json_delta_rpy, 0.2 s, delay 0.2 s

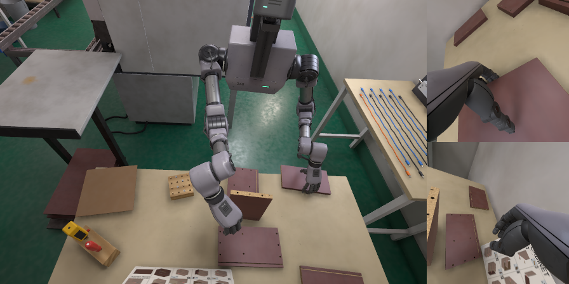R 705 -58 1094, 2 3 -100, 58 82 3, 16, tips 15 31 125, 22 62 125, 5 62 125, -12 63 121, -32 64 110. L 337 354 789, -21 -2 -98, -97 -13 21, 96, tips 15 12 123, 26 -104 125, 5 -107 125, -16 -107 121, -40 -102 103. Base. Camera 956 -107 1855, -61 -5 -79, -13 99 3

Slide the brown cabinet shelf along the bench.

{"left": {"position": {"x": 1.3, "y": 0.6, "z": 17.0}, "ring": {"ring_x": 0.2, "ring_y": -1.3, "ring_z": -0.1}}}
